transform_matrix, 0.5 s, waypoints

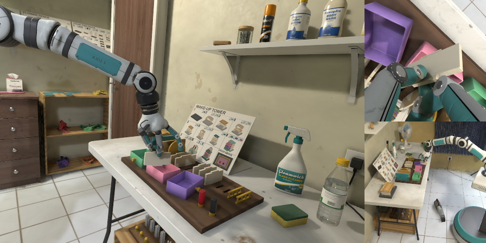R 831 -2 885, 25 5 -97, -16 99 1, 7, tips 0 -10 147, -20 7 93, 7 10 148, -7 10 148, -76 -25 147. Base. Camera 694 -713 1153, 28 94 -20, 96 -27 10
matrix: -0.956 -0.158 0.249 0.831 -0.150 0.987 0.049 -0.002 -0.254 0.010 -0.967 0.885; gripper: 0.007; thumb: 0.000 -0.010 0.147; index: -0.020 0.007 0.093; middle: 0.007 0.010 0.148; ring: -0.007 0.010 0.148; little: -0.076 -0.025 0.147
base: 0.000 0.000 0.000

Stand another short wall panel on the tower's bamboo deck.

gripper: 0.000; thumb: 0.000 -0.004 0.144; middle: 0.005 0.006 0.146; ring: -0.005 0.005 0.146
base: -0.060 0.086 -0.072
